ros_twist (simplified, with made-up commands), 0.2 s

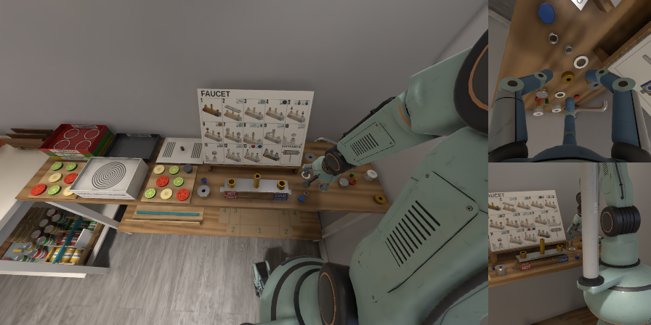R 350 -128 103, 29 -16 -94, 95 -2 30, 58, tips 0 -38 147, 32 18 147, -31 18 147. Base. Camera 47 202 691, 56 -7 -83, -12 -99 0

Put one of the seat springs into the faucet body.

twist: {linear: {x: -0.041, y: 0.025, z: -0.041}, angular: {x: 0.05, y: 0.43, z: 0.09}}
gripper: {position: 0.059}
thumb: {thumb_x: 0.000, thumb_y: 0.000, thumb_z: 0.000}
index: {index_x: 0.000, index_y: 0.000, index_z: 0.000}
middle: {middle_x: 0.000, middle_y: 0.000, middle_z: 0.000}
cmd_vel: {linear: {x: 0.000, y: -0.001}, angular: {z: 0.00}}
